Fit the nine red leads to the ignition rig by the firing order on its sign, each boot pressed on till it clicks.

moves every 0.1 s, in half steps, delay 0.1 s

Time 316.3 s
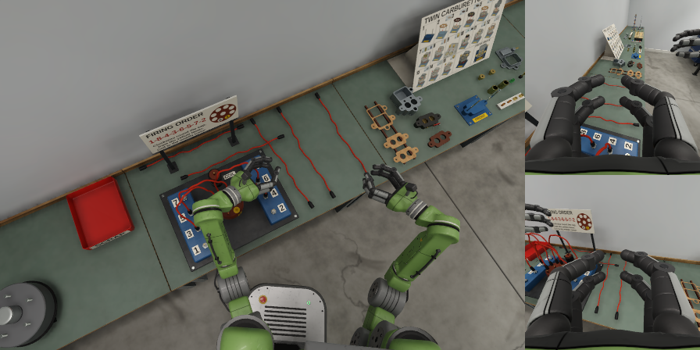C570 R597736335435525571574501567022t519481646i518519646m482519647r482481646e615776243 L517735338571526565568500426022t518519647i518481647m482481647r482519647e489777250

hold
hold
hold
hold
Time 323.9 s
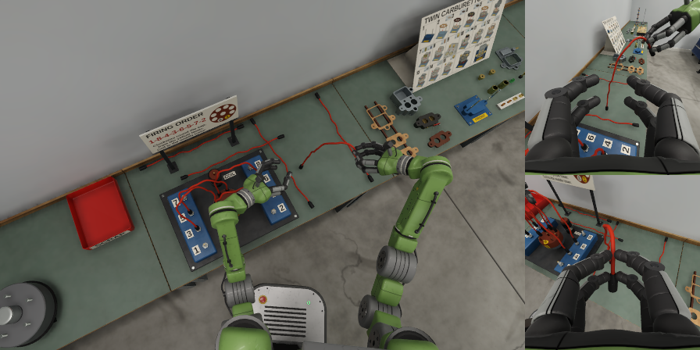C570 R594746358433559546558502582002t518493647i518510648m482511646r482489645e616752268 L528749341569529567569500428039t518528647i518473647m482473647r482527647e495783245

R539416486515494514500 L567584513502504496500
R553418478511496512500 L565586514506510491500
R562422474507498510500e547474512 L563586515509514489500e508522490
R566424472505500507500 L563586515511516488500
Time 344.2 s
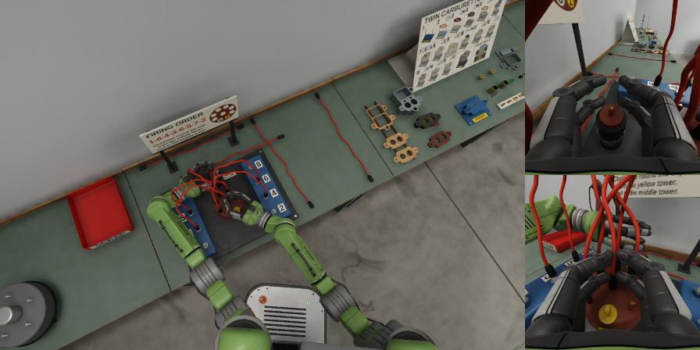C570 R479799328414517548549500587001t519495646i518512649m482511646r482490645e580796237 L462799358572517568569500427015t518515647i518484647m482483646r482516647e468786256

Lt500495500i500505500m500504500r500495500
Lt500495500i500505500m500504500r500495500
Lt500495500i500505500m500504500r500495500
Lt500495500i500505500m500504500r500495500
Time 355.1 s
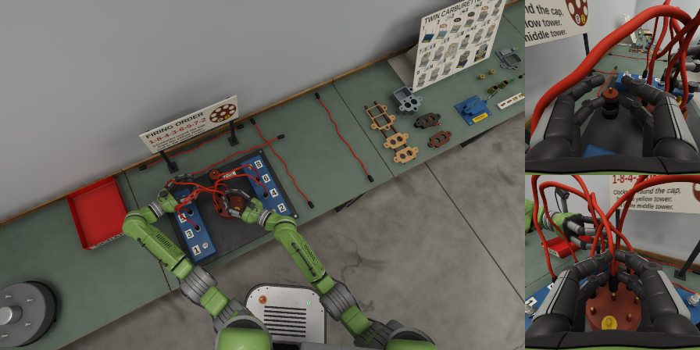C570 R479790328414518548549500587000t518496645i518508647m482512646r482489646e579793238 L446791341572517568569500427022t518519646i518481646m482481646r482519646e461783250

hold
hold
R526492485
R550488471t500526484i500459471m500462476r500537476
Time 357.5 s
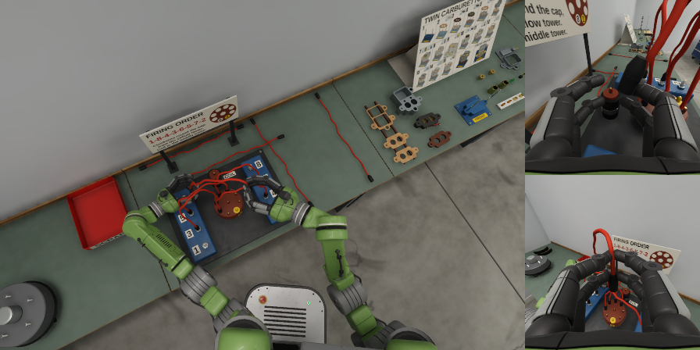C570 R501710316414520548549500587000t518495645i518508647m482513646r482489646e579759246 L446791341572517568569500427022t518519646i518481646m482481646r482519646e461784250

R504390495501502497500
R508392494501500497500
R518404498499500498500
R534420504499502498500
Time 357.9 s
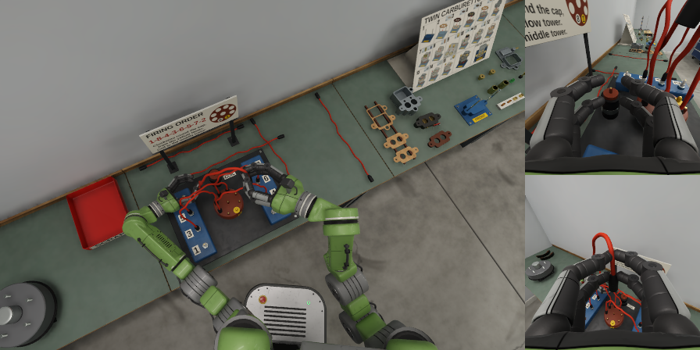C570 R501687316415523548549500587000t518495645i518508647m482513646r482489646e574740253 L446791341572517568569500427022t518519646i518481646m482481646r482519646e461785250

R554444509499502498500
R575468514499502498500
R593486519499502498500
R602500522498502497500 L506490501t500503500i500496500m500497500r500504500
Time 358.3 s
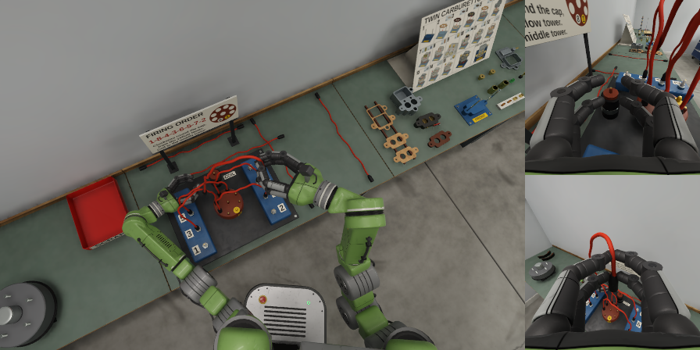C570 R512674318416525548550500586000t518495645i518508647m482513646r482489646e579728257 L446791341572517568569500427022t518519646i518481646m482481646r482519646e461785250

R605506523499502496500 L516460520t500509500i500491500m500491500r500509500
R603506524499500496500 L528428544
R606506525497500495500 L533412552502500499500
R606506525497502495500 L536408553
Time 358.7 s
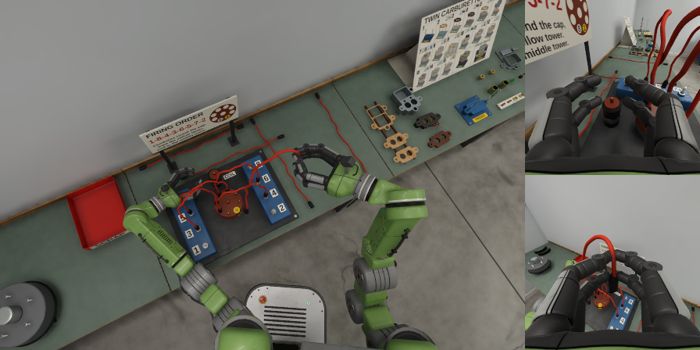C570 R534675324417528549551500586000t518495645i518508647m482513646r482489646e592727260 L449783346572517567568500427036t518526646i518475646m482474646r482525646e461782253

R605506523497502495500 L535410551502500499500
R604506521497502495500 L534410550502502499500
R602510522 L534412550
R601516523498502497500 L539416546
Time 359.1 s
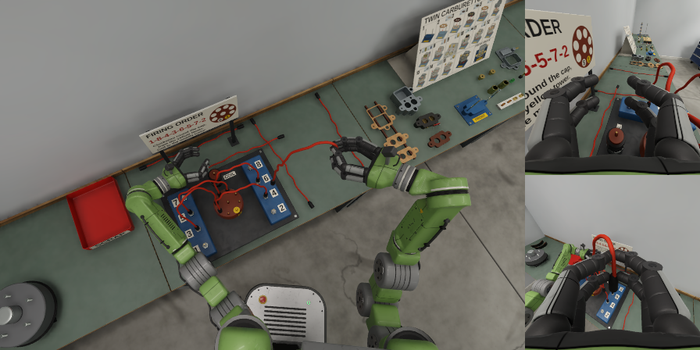C570 R557677330419532549552500585000t518495645i518508647m482513646r482489646e605724261 L456764359573516567568500426040t518528646i518472646m482472646r482528646e461773261

R600526522498502497500 L549426532
R598534520499500496500 L559438516500500500500
R593544519498500497500 L573454494498500501500
R591550520498502497500 L585466476498502504500
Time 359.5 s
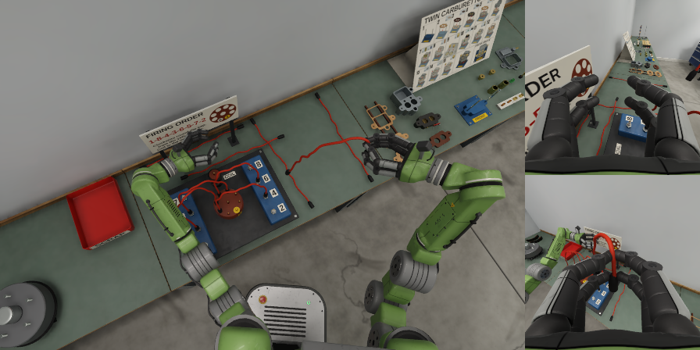C570 R579683335420535549552500585000t518495645i518508647m482513646r482489646e616723261 L466748366573516566567500426040t518528646i518472646m482472646r482528646e464766267

R590552519 L592478464496502505500
R590554519498500497500 L597482458496502505500
R588554520498500497500 L598486455496502505500
R586552519498502497500 L598486455496504505500
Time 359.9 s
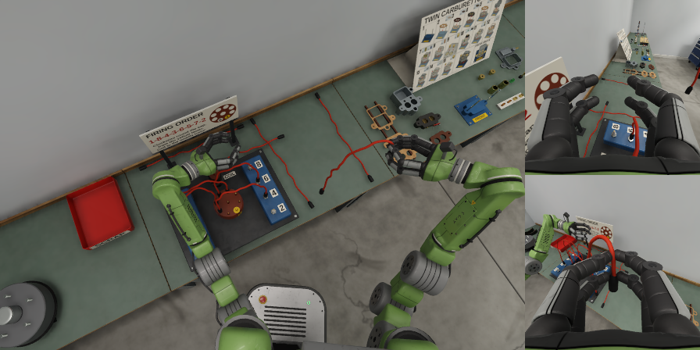C570 R599695340421538549553500585000t518495645i518508647m482513646r482489646e625726261 L486743360573521566567500426040t518528646i518472646m482472646r482528646e474771263

R576546519 L598486455496504505500
R562538513 L598486455496504505500
R544528508501502497500 L598486455495504503500
R525516505 L598486455493504505500
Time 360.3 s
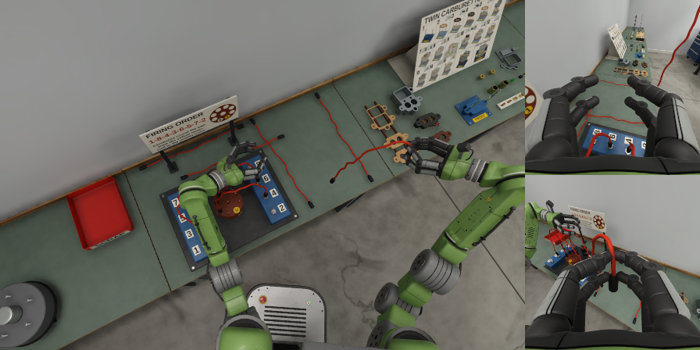C570 R616705344422539549553500585000t518495645i518508647m482513646r482489646e632728261 L508740350573525564566500425040t518528646i518472646m482472646r482528646e485775257

R510506500499500498500 L595486455495504506500
L593490456496504505500
R499498498 L586504466
L577520474500504500500
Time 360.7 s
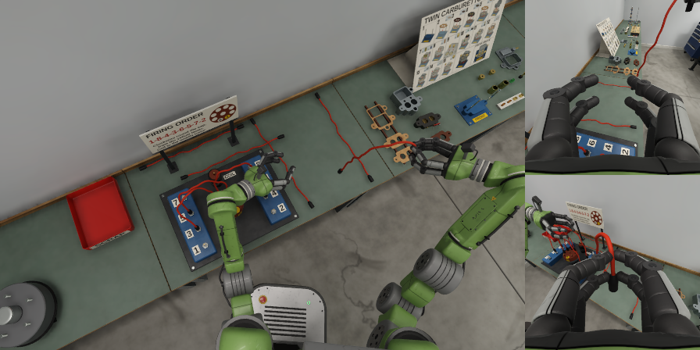C570 R620708345423540549553500584000t518495645i518508647m482513646r482489646e634727262 L530737341573531562565500424040t518528646i518472646m482472646r482528646e494776252

L563544489501506497500
L552564501503506493500
L539582512506506491500
L534596518508508490500
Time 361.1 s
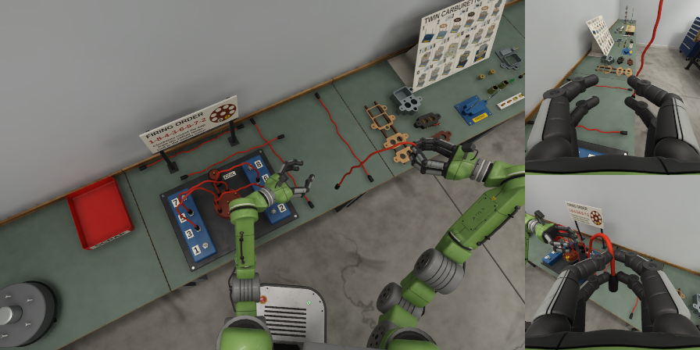C570 R621708345423540549554500584000t518495645i518508647m482513646r482489646e634727262 L545746338575529559562499422040t518528646i518472646m482472646r482528646e500783247

L531600520509508489500
R498498497 L529600521509506489500
L531600520508506490500
L531596520508506490500
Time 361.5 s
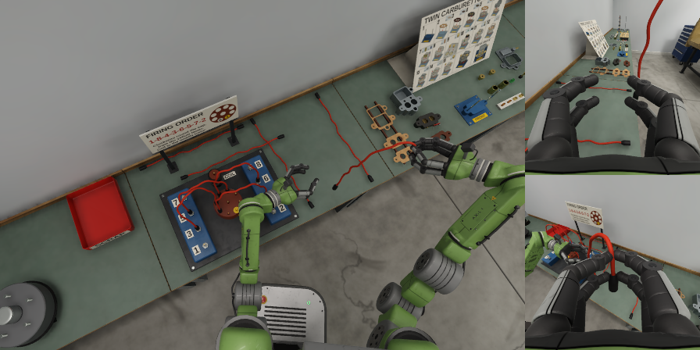C570 R620708345423540549554500584000t518495645i518508647m482513646r482489646e634727262 L553768343580519557558500418040t518528646i518472646m482472646r482528646e502794240

L527586518508504490500
L522574514506504491500
L514550510504504495500
L508530504
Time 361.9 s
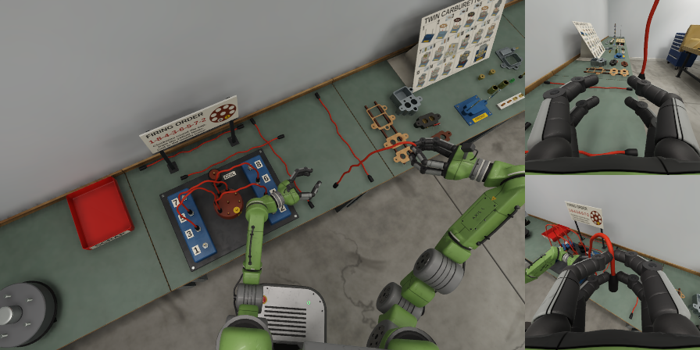C570 R621708345423540549554500584000t518495645i518508647m482513646r482489646e634727262 L560787348583511554554500416040t518528646i518472646m482472646r482528646e503800239

L504514499502500499500
hold
hold
L499498498
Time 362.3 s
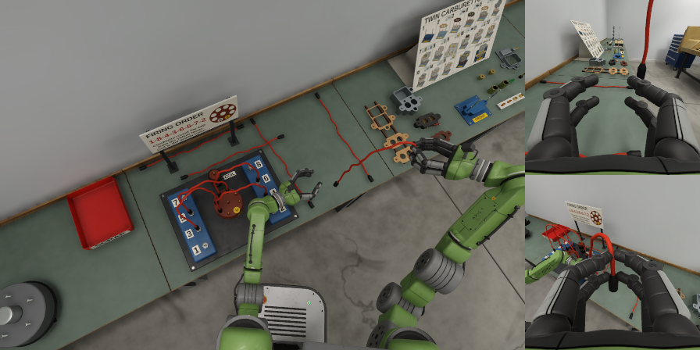C570 R621708345423540549554500584000t518495645i518508647m482513646r482489646e634727262 L561792348584509554554500416040t518528646i518472646m482472646r482528646e503802239

hold
hold
hold
hold
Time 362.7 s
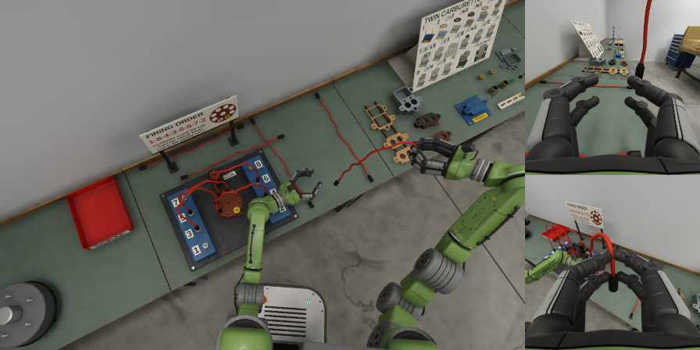C570 R621708345423540549554500584000t518495645i518508647m482513646r482489646e634727262 L561792348584509554554500416040t518528646i518472646m482472646r482528646e503802239

R495498496 L496498498
R492498496 L493498497
hold
hold
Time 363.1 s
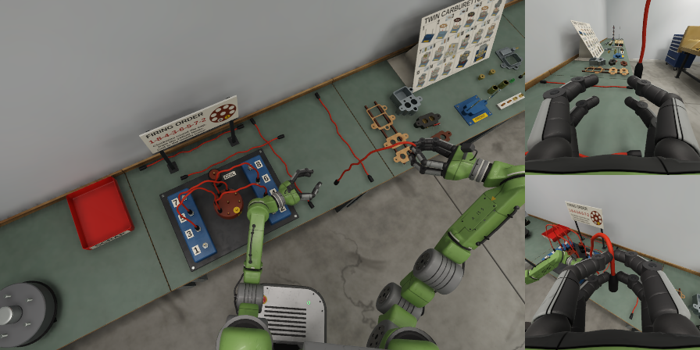C570 R620708345423540549554500584000t518495645i518508647m482513646r482489646e634728262 L561792348584509554554500416040t518528646i518472646m482472646r482528646e503802239

hold
hold
hold
hold
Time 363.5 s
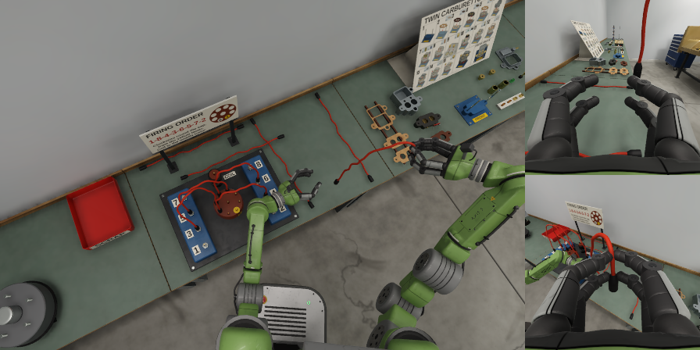C570 R620708345423540549554500584000t518495645i518508647m482513646r482489646e634728262 L561792348584509554554500416040t518528646i518472646m482472646r482528646e503802239

hold
L529482490501500497500t500496500i500504500m500504500r500496500
L558466482503500493500t500495499i500508498m500508498r500492498
L563464479502500492500t500499500i500502500m500501500r500498500
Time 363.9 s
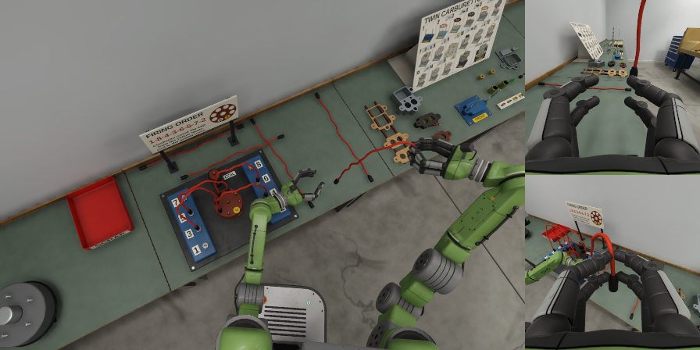C570 R620708345423540549554500584000t518495645i518508647m482513646r482489646e634728262 L565789347584508554554500416037t518526646i518474646m482473646r482526646e504801239

L555470482501500494500t500497499i500504499m500504499r500496499
L543474488502500496500t500490497i500514496m500513496r500486496
L529482493502500496500t500498500i500502500m500502500r500498500
L515490494t500493498i500511497m500510497r500489497
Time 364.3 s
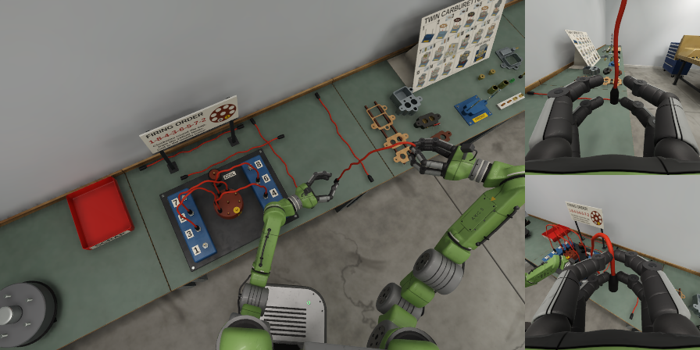C570 R620708345423540549554500584000t518495645i518508647m482513646r482489646e634728262 L577783344584504554554499416020t518519644i518483644m482482644r482517644e507801238

L505496497t500506502i500491503m500493503r500509503
hold
Lm500492503
Lt500502501i500496501r500504501
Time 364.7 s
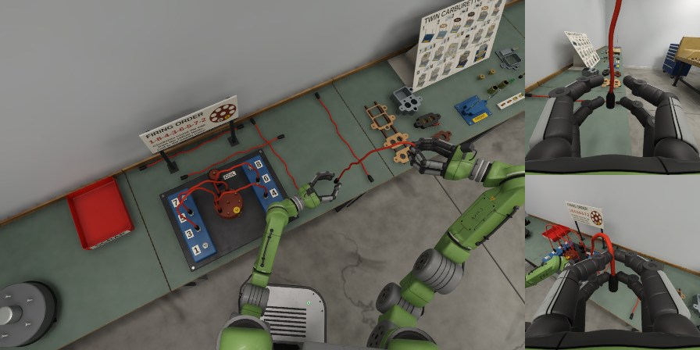C570 R620708345423540549554500584000t518495645i518508647m482513646r482489646e634728262 L579782344584503554554498416029t518523646i518478646m482479646r482522646e507801238

hold
L500498500t500498500i500503500m500503500r500497500
L507500507t500495500i500505500m500505500r500495500
L515500512501500502500i500505500m500505500r500495500
L515498512t500496500i500505500m500505500r500495500
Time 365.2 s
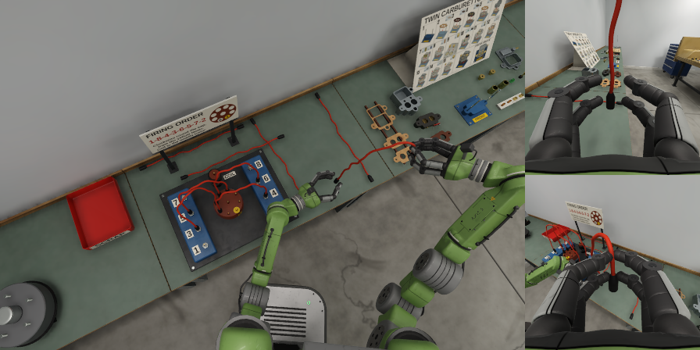C570 R620708345423540549554500584000t518495645i518508647m482513646r482489646e634728262 L579782345584503554554498416028t518522646i518478647m482478647r482522647e508801239

L510498508t500495500i500505500m500505500r500495500
L505500504i500505500m500505500r500495500
L503498501t500496500i500505500m500505500r500495500
Lt500495500i500505500m500505500r500495500
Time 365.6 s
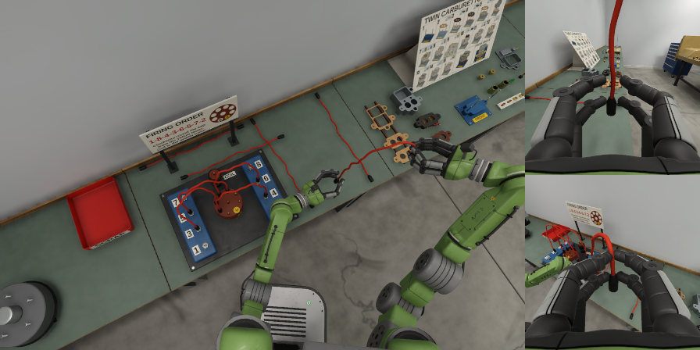C570 R620708345423540549554500584000t518495645i518508647m482513646r482489646e634728262 L582783347584503554554499416016t518516646i518484647m482484647r482516647e509800241

L499498498i500505500m500505500r500495500
Lt500495500i500505500m500501499r500500499
Lt500495500i500505500m500500499r500500499
Lt500495500i500506500
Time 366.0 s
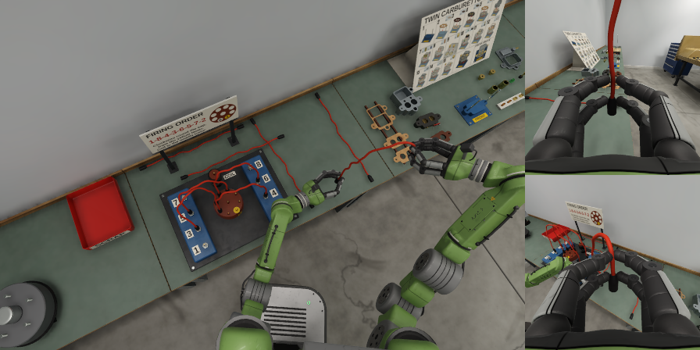C570 R620708345423540549554500584000t518495645i518508647m482513646r482489646e634728262 L583783347584503554554499416006t518511647i518489647m482486648r482514648e509800242

Lt500494500
Lt500493499i500508499
Lt500496498i500505498m500502499r500498499
Lt500489495i500516493m500513496r500488496
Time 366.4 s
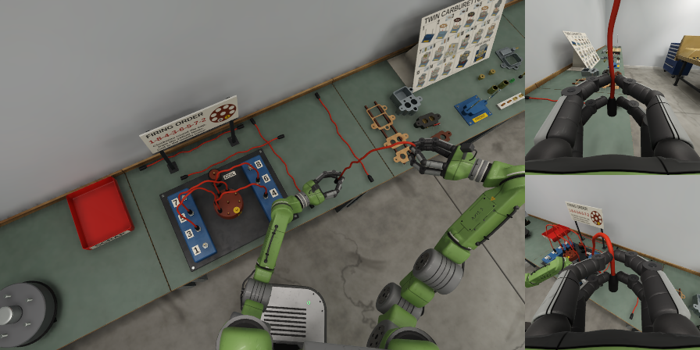C570 R620708345423540549554500584000t518495645i518508647m482513646r482489646e634728262 L583783347584503554554499416004t518510648i518490649m482485647r482514647e509800242

Lt500485493i500521490m500518493r500483493
hold
Li500521490
Lr500484494
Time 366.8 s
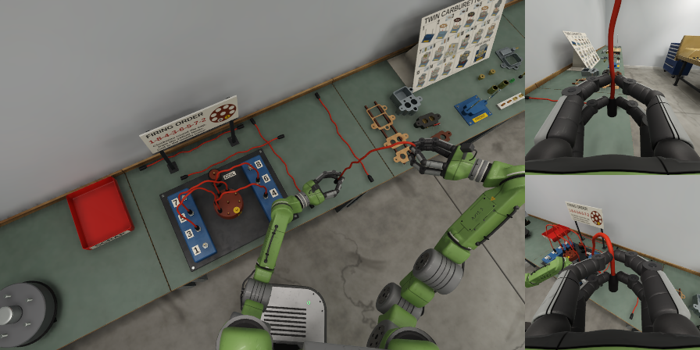C570 R620708345423540549554500584000t518495645i518508647m482513646r482489646e634728262 L583783347584503554554499416003t518510648i518491648m482488646r482512646e509800242

Lt500484493i500522489m500517493r500483493
R491500494 L492492498t500483492i500523488m500518492r500482492
R457516486501502502500 L466466496499500503500i500524488m500519492
R418536479 L436436495499498506500m500519491r500481491
R399542472502502503500 L421422494496496505500t500481491i500526486m500521490r500479490
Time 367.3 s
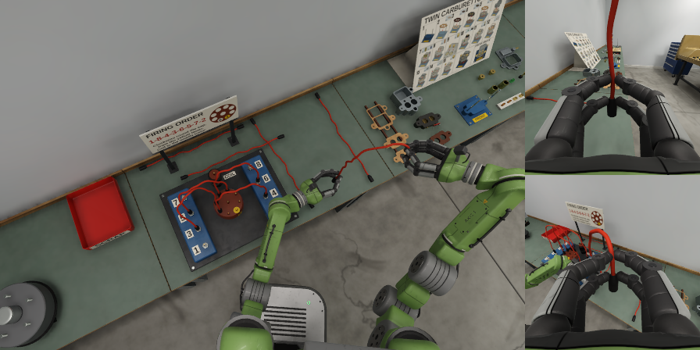C570 R614711344423540550555500584000t518495645i518508647m482513646r482489646e631731261 L578778347584505554554500416003t518510648i518490648m482488646r482512646e508799242

R398542470 L419420492496496505500t500479489i500529484m500524488r500476488
R402544473501500502500 L423422494496496505500t500477488i500532481m500527486r500473486
R403544474502500503500 L426422495496496505500t500475486i500535478m500530483r500471484
R403546474 L427424496497496507500t500474485i500537477m500532482r500469482
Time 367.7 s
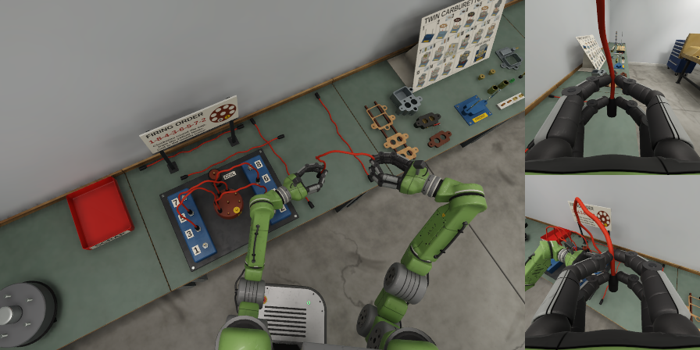C570 R592720338423537552556500583000t518495645i518508647m482513646r482489646e619747254 L560761346582510556557499418003t518510648i518490648m482488646r482511646e504794243

R402546473501500502500 L425422496497496507500
R402544473501502502500 L422424495496496505500
R403544472502500503500 L422430495498496504500
R406546472 L418442497499498506500m500531482
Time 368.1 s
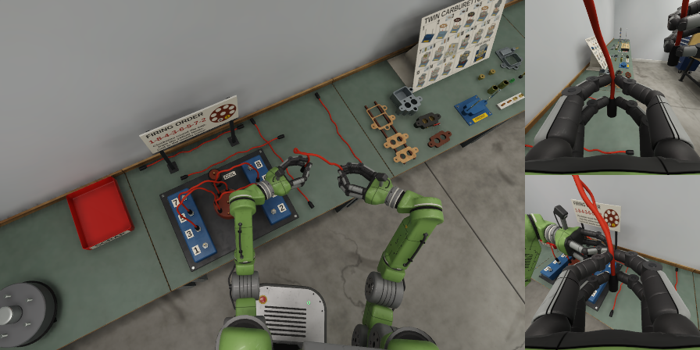C570 R570731333423535554557500582000t518495645i518508647m482513646r482489646e609763248 L544745346580514559559500419003t518510648i518490648m482488646r482511646e499786249

R412550473501494504500 L413460501498498504500
R414552474501490504500 L407482505
R417554474502488503500 L400498510500498500500
R420556472501488502500 L397512512
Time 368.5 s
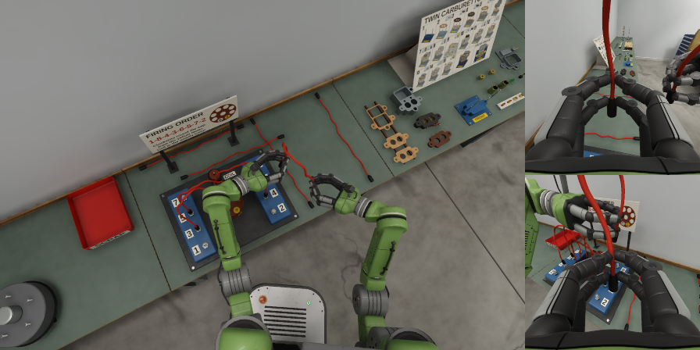C570 R550742327420533551553500584000t518495645i518508647m482513646r482489646e601774241 L523738347579517559560500420003t518510648i518490648m482488646r482511646e492779254

R423558472501486502500 L397518512
R423556472502484503500 L395520513
R422558474501484504500 L395520513
R422558474501486504500 L395522513502498499500
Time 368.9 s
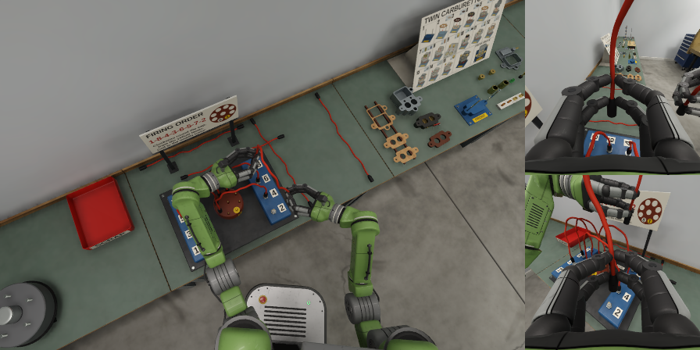C570 R532755321415530542544500590000t518495645i518508647m482513646r482489646e597781235 L500742350579516560560500420003t518510648i518490648m482488646r482511646e481777256

R423556472502486503500 L397520512
R425556471502486503500 L396520510
R425556471501486504500 L396520510501498502500
R424556474499486503500 L400522513
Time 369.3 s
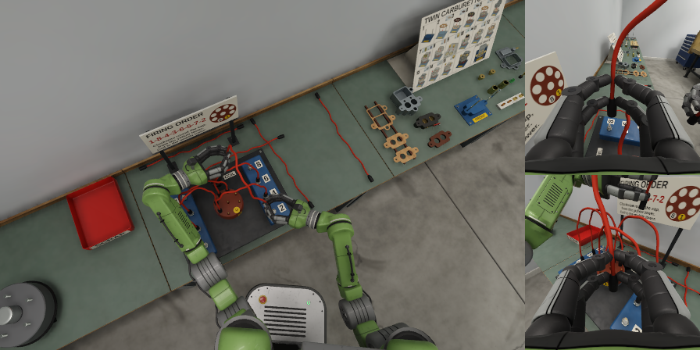C570 R514768316410528533535500594000t518495645i518508647m482513646r482489646e594787231 L476747353579515560561500421003t518510648i518490648m482488646r482511646e470772260

R427554477502486503500 L405522514
R435546486502492503500 L423528511500496500500
R445540494502498503500 L447536507
R455530504502502503500 L475546505498496501500
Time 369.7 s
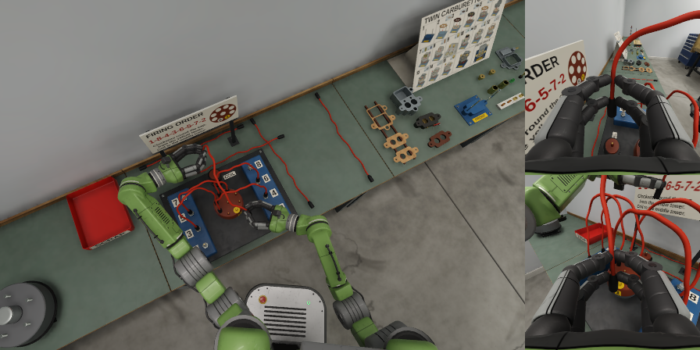C570 R498779312407525527527500596000t518495645i518508647m482513646r482489646e590791231 L456753356578515561562500421003t518510648i518490648m482488646r482511646e459766263

R464520515501506504500 L496552505499494503500
R470516523501510504500 L512558504
R472514526502514503500 L520564501498496501500
R472514526502514503500 L521564503498494501500
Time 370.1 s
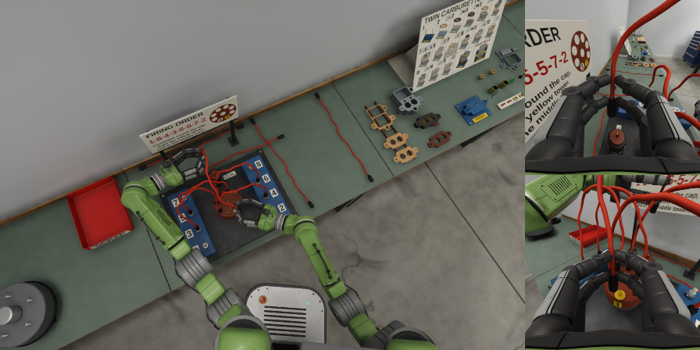C570 R490784317408523532533500595000t518495645i518508647m482513646r482489646e587792233 L455766358576516563564501423003t518510648i518490648m482488646r482511646e459770262

R473514528503514505500 L520562501
R473512528503514505500 L520562501500496500500
R472512526501514504500 L520560501500496500500
R475512524499512503500 L518554502498496501500
